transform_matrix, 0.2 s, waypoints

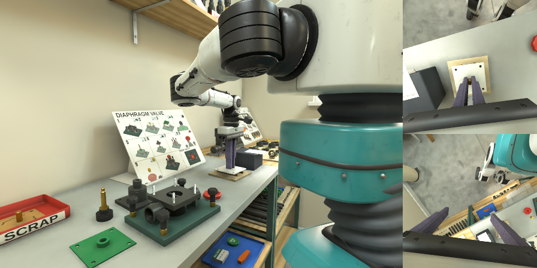R 322 -280 1149, 0 0 -100, 0 100 0, 128. L 538 28 860, 0 0 -100, -52 85 0, 11. Base. Camera -265 425 1113, 94 -32 -13, -32 -95 0
right matrix: -1.000 0.000 -0.001 0.322 0.000 1.000 0.001 -0.280 0.001 0.001 -1.000 1.149; gripper: 0.128
left matrix: -0.852 -0.524 0.003 0.538 -0.524 0.852 -0.003 0.028 -0.001 -0.004 -1.000 0.860; gripper: 0.011
base: 0.000 0.000 0.000

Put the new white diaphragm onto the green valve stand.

right matrix: -1.000 0.000 0.000 0.322 0.000 1.000 0.001 -0.280 0.000 0.001 -1.000 1.149
left matrix: -0.851 -0.525 0.003 0.533 -0.525 0.851 -0.003 0.029 -0.001 -0.004 -1.000 0.879; gripper: 0.000
